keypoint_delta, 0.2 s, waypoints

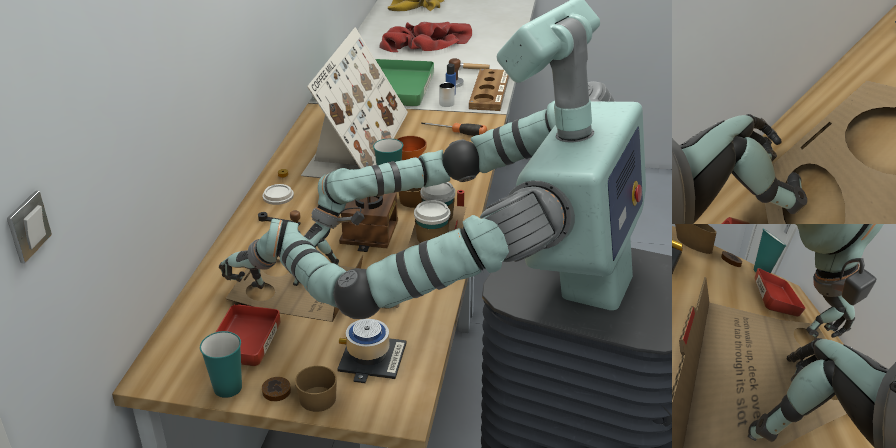R -120 1172 1637, 11 98 -18, -88 1 -47, 62, tips 13 -11 102, 13 91 103, 5 36 63. L -283 1161 1601, -12 98 14, 93 16 -32, 29, tips 13 -10 91, 13 -68 91, 6 -37 62. Base. Camera 1182, -3 54 84, 100 6 0

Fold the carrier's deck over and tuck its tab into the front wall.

R501509501484500492512498506t497506501i500501499m500500500 L496503501501499500509502497t500500500i500500500m500500500 B500500500
